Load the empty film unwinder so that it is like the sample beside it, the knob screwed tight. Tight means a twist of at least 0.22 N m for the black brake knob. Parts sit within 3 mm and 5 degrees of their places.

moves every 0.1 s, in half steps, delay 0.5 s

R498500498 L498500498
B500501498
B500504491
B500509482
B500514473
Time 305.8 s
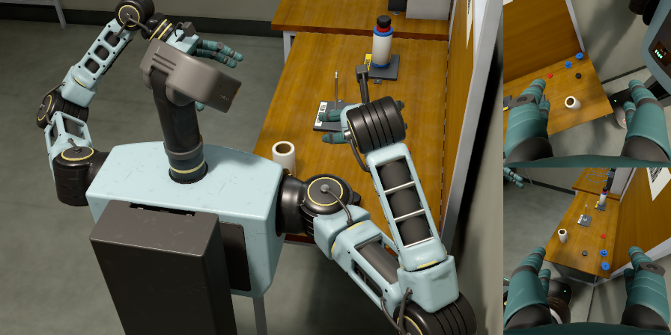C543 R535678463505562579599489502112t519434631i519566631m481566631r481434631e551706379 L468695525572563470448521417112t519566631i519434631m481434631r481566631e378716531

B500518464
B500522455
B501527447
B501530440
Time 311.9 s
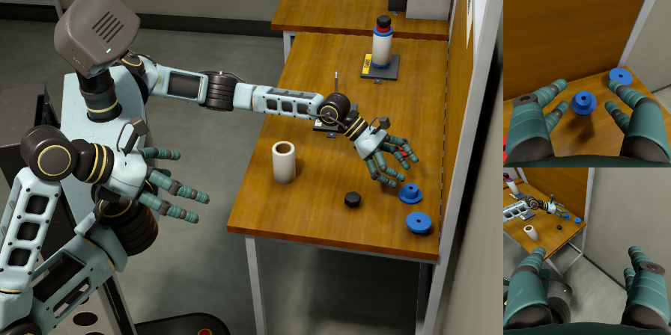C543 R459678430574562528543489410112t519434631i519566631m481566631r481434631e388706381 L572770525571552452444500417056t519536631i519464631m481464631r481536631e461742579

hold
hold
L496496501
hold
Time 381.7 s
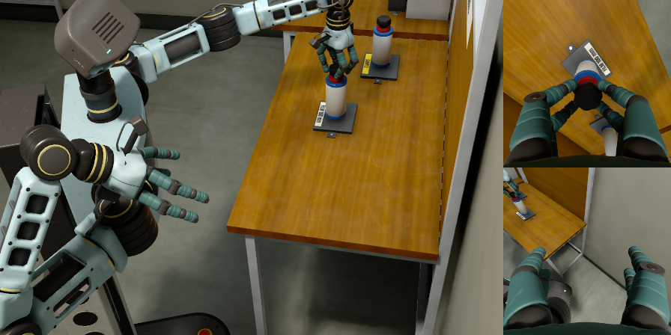C543 R458678430574562528543489410112t519434631i519566631m481566631r481434631e389706381 L540747604500600500436500577024t518521631i519480631m481481631r481520631e465704593

hold
L498498498500524500500t500491497i500514495m500512496r500487496
L498498498500566500500m500512495
L498498498500608500500i500515495m500513495r500486495
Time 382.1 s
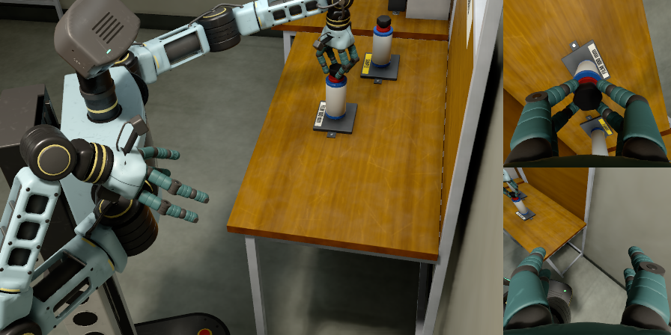C543 R458678430574562528543489410112t519434631i519566631m481566631r481434631e389706381 L540747604500600500428500570022t519520631i519481631m481483630r481519630e465704593

L498498498500634500500t499490497
L498498500500644500500t499489496i500517493m500515494r500484493
L498498500500648500500t499488496i500518493m500516494r500482493
L498498500500648500500
L498498500500648500500
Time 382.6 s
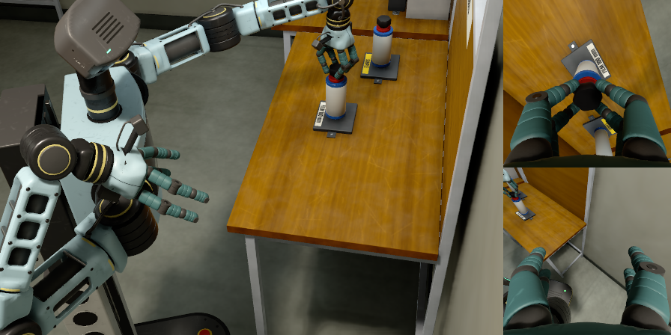C543 R458678430574562528543489410112t519434631i519566631m481566631r481434631e389706381 L540747604500600500436500577021t519519630i519482631m481484630r481518630e465704593

L498498500500648500500r500484493
L498498500500650500500
L498498500500650500500
L498498500500650500500
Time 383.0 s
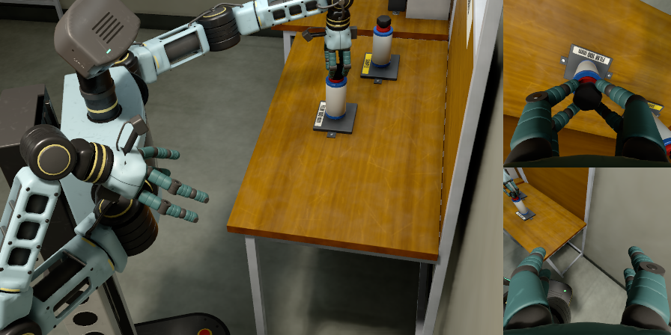C543 R458678430574562528543489410112t519434631i519566631m481566631r481434631e389706381 L540747604500600500503500600020t519519630i519482631m481484630r481517630e465704593

L498498500500650500500
L498498500500650500500
L498498500500650500500
L500498500500648500500
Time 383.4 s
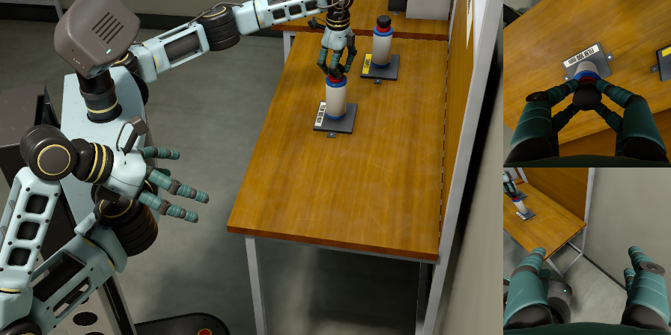C543 R458678430574562528543489410112t519434631i519566631m481566631r481434631e389706381 L540747604500600500574500568020t519518630i519482631m481484630r481517630e465703593

L500498500498648500500
L500496500498648500500
L500496500498650500500t499490496i501519492m501517493r501484494
L500498500500650500500
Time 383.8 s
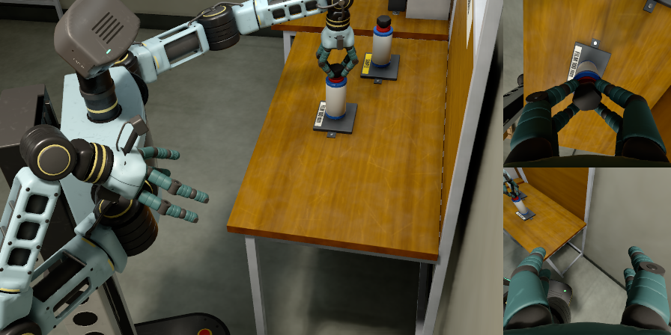C543 R458678430574562528543489410112t519434631i519566631m481566631r481434631e389706381 L540747604499600500600501494020t519518630i519482631m481484630r481517630e465703593

L500498500500650498500
L500496500500650498500
L500496500498650500500
L500496498500650500500
